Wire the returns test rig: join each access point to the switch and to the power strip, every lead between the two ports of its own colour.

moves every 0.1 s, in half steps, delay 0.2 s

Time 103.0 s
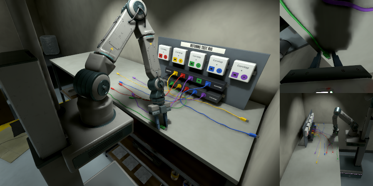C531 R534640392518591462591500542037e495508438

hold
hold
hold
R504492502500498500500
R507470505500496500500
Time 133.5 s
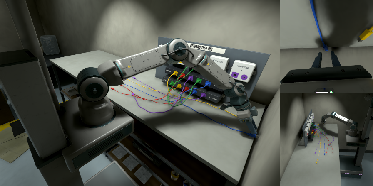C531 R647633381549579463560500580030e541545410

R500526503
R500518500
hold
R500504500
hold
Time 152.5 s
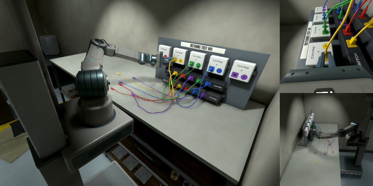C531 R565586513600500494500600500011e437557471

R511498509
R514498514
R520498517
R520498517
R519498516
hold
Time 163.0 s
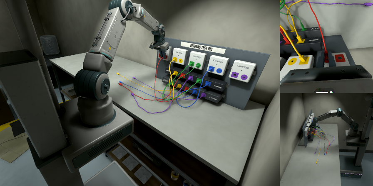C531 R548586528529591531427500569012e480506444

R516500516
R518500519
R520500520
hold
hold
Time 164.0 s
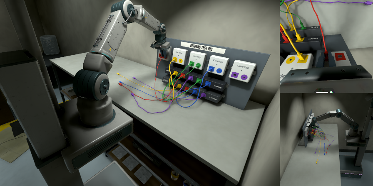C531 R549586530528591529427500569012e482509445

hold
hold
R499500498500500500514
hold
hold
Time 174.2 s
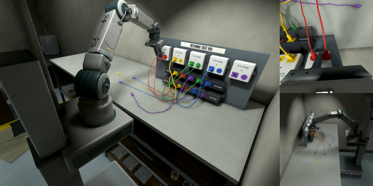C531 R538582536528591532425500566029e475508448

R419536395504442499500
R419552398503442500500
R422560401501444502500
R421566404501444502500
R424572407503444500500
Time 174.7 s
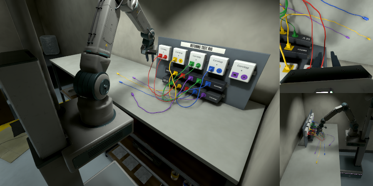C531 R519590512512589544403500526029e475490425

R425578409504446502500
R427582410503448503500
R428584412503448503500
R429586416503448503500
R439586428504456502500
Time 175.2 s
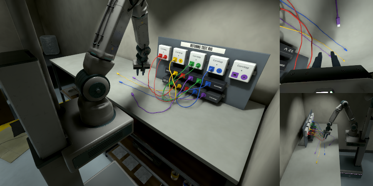C531 R501609489491588547402500481029e492488408

R454588445503466503500
R470576468501480502500
R487558488
R497530497
hold
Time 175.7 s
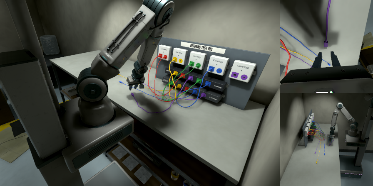C531 R489629475476587544412500453029e518503403

hold
R500500500
hold
R500506500
R502522499
R502534499
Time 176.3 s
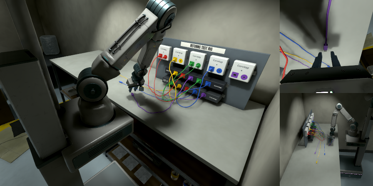C531 R489632474476587544412500453029e521507405

R504536499
R502528499
R502520499
R500514500
hold
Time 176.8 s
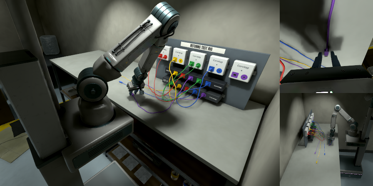C531 R490638474476587544412500453029e526513407

hold
R500504500500500500471
hold
hold
hold
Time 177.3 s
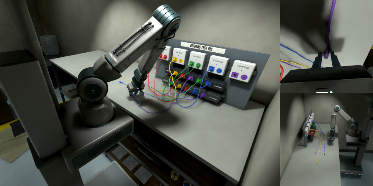C531 R490640474477587544412500453027e527515407

R500502500
R504486499
R513466497500504500500
R542442488500512500500
R574430476500520500500
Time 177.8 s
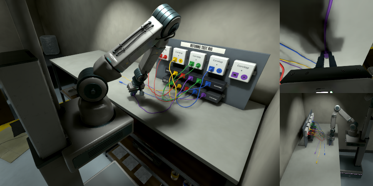C531 R490638474477587544412500453014e527514407

R600426470500524500500
R608430466500526500500e452440434
R608432466500528500500
R609434468500528500500
R611438464500530500500
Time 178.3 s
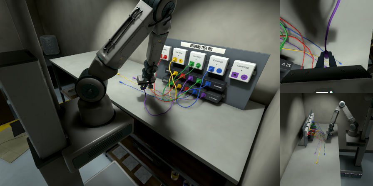C531 R511621468485587548405500470014e517499392

R614442461500530500500
R613448457500532500500
R615452453500532500500
R616458449500532500500
R617462446499532498500
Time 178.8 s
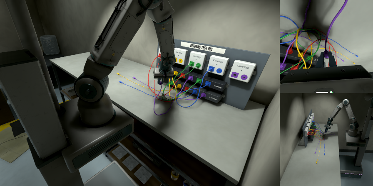C531 R539606459498587550400500496014e506490383

R617468446499534498500
R618470447499534498500
R621472450500534500500
R623474456500532500500
R624474464500532500500
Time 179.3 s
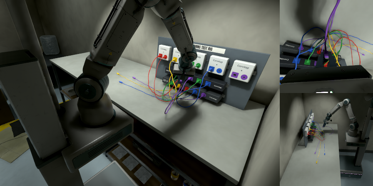C531 R568597446512587548403500524014e505489380

R626474469499532498500
R629474472499532498500
R628474475499530498500
R628474481502530499500
R626474482500530497500
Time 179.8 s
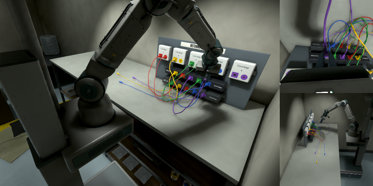C531 R599591438524587543413500549014e514495384

R622482489499526498500
R611490501499522498500
R583500514502514499500
R551506520
R522506513500502497500
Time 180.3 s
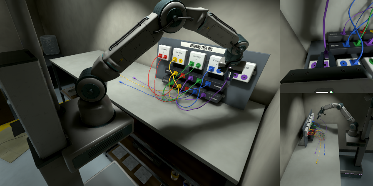C531 R629586436533587537426500567014e527509391

hold
hold
R498498501
hold
hold
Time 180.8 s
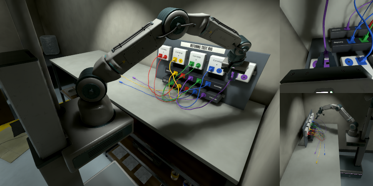C531 R633587438535587536427500568014e531515394

R505496506
R510490512
R513488515
R513490515
R514494514
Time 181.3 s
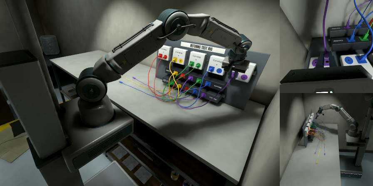C531 R635586440534587536427500568014e532516395

R516498516
R513500515
R513500515
R512498514
R513500515501498502500
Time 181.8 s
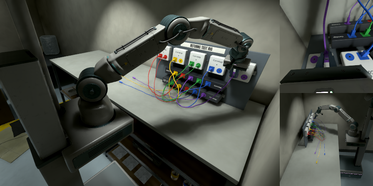C531 R638585443534587536427500569014e534521397

R514500517
R515500518
R518502521
R521502524
R518502521
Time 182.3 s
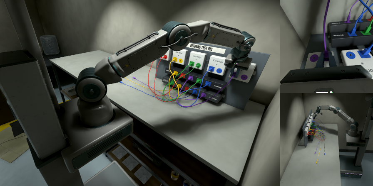C531 R640585445532588536427499568014e537526399

hold
hold
R510502512
R505502506
R500502503
R497502500
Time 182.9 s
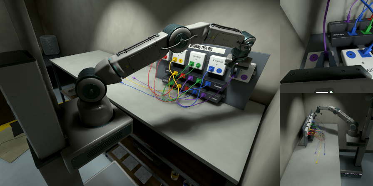C531 R640585445532588535427499568014e538528400

hold
hold
R496500501
R497500500500500500500
hold
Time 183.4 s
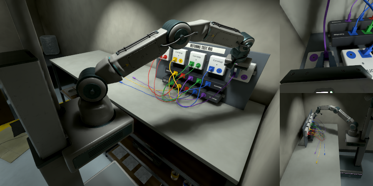C531 R640585445534587536427500568014e537525399

hold
R497500500501500502510
hold
hold
hold
R494490500
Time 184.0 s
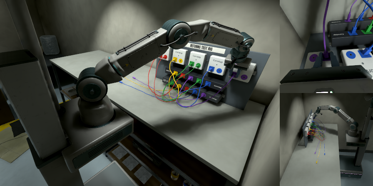C531 R640585445534587537427500568024e536525399

R486472496500498500500
R457464505497490500500
R417472526498480501500
R384488548498472501500
R372498559498468501500
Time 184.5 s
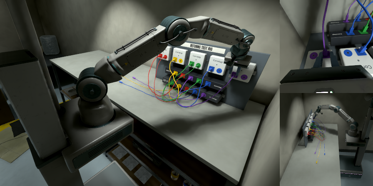C531 R637581445533587537426500567024e534520398

R370506560498466501500
R373508560498466501500e443444504
R373508560498466501500
R373508560498466501500
R374512559498466504500
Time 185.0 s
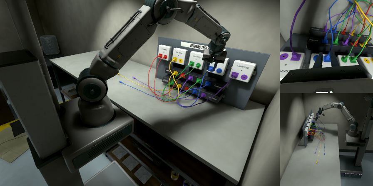C531 R606580458522587543411500545024e518501396

R374512559498468504500
R374516562498468501500
R373518560498468501500
R376520558498466501500
R377522559498466501500
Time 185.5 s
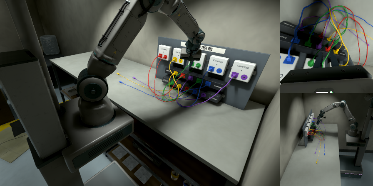C531 R575583473508588546402500518024e507493398

R377524559498468501500
R374524559498468501500
R376526558498468501500
R379528558499468498500
R379532558499468498500
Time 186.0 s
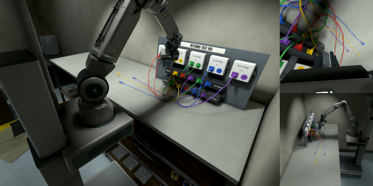C531 R543589487495589546401499490024e501490402

R379536558498468501500
R382540555498470501500
R383544554498470501500
R383548554499470498500
R385550556499470498500
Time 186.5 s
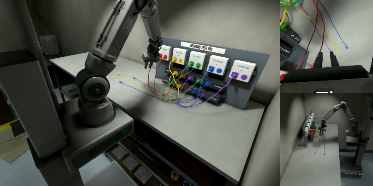C531 R513598501483589541407499463024e498492411

R385550556499470498500
R385550553500470500500
R385552553500470500500
R388554553500470500500
R399560548499474498500
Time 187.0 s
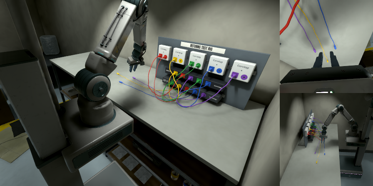C531 R484610514474590535420500441024e496499427

R423574536500480500500
R453574522500488500500
R481562508
R497536503
hold
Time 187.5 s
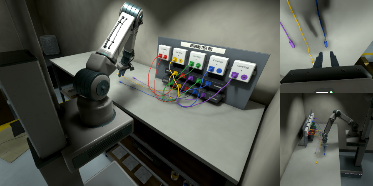C531 R462626524468591528433499426024e491513445

hold
R499498498
R499500498
R500502500
R502518499500498500500
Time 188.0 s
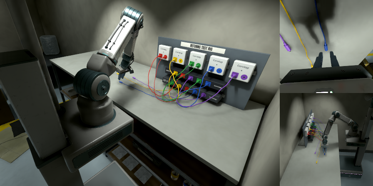C531 R461631525468590528433499426024e492516447

R502536499
R500542500502496499500
R500534500
R500522500
R502518499
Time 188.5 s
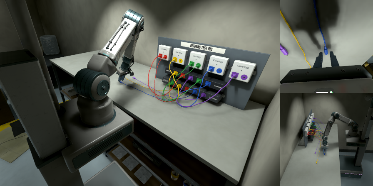C531 R461637524468590528434500425024e493520449

hold
hold
R500508500499500498476
hold
hold
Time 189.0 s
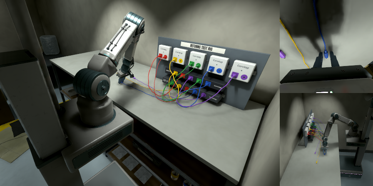C531 R461640524468590528435500424024e494522450

hold
R504504502
R509486495e495484491
R516464484e498466476
R533444449500500500500e517444449
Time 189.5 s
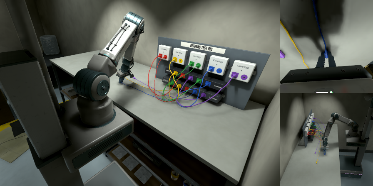C531 R461640524468591528435500424011e493522450

R550442413
R564446393
R568452388
R568454388498500501500
R569456389498502501500
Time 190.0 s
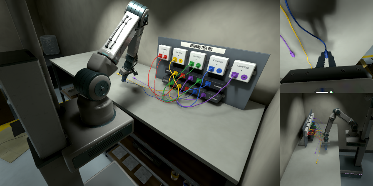C531 R471628510469591528435501424011e499509437

R574456393498508501500
R580456396498514501500
R586456404500522500500
R593458408500530500500e486460399
R599458416500540500500
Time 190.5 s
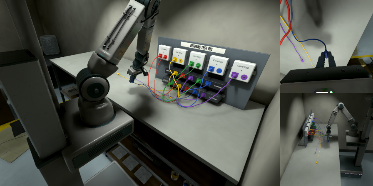C531 R489617483470591529431500428011e507496410

R606460421500548500500
R611460424500552500500
R614462427500554500500
R618462435497556500500
R621462442497556500500
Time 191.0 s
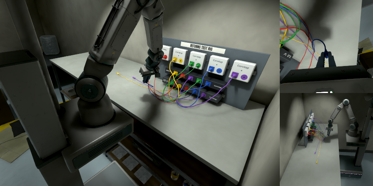C531 R514607462482590538410501456011e502488387

R630462456499554498500
R633466466500550500500
R638468480500548500500
R638470490499546498500
R639470500500544497500
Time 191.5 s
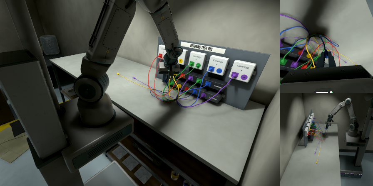C531 R545597449500591542400500501011e497485381

R638472502500542497500
R639472503499542498500
R639472503499542498500
R637472504499542498500
R637474504500540497500
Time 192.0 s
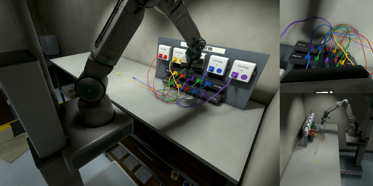C531 R580590449516591539407500538011e507491387

R628480512502536499500
R612488518502530499500
R578500524499518498500
R546508524499508498500
R517508517
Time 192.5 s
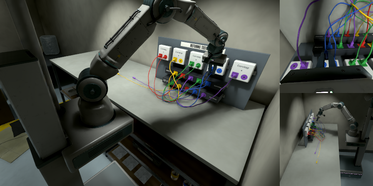C531 R612584451527591532424500565011e520503398

hold
hold
hold
hold
R512500508
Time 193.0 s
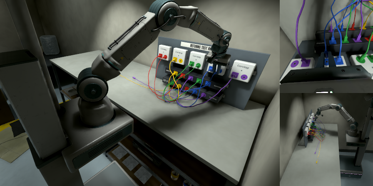C531 R618585454529591530427501568011e524509402

R521502516501500502500
R524504519
R517502517
R512498514
R510498512
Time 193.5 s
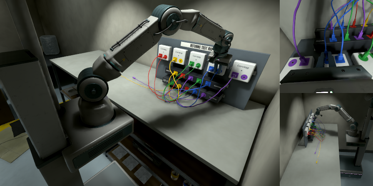C531 R622586457528591531427500568011e527513403

R513500512
R510500512
R514500514
R516500516
R518500519
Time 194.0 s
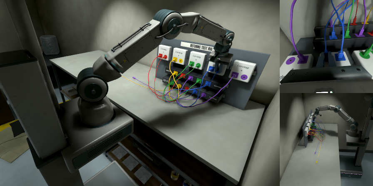C531 R624585460528591530427500568011e529517405

R517500517
R517500517
hold
hold
R512502511
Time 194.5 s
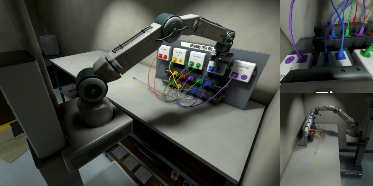C531 R624585461526592529427499568011e531520407

R507502505
R503502500
R499502498
hold
R497500500
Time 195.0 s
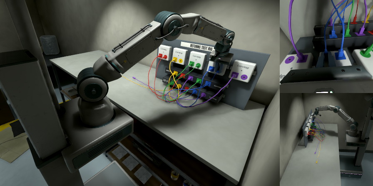C531 R625585461528591530427500568011e530518406

R499500498
hold
hold
R499500498498500501513
hold
hold
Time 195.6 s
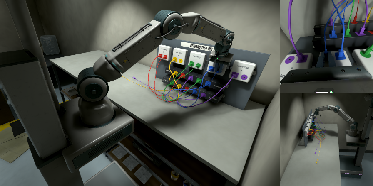C531 R624585461528591531427500568014e529517406

hold
R496490498
R486472496502498499500
R459462511502492499500
R422468537502482499500
R393482562500476500500
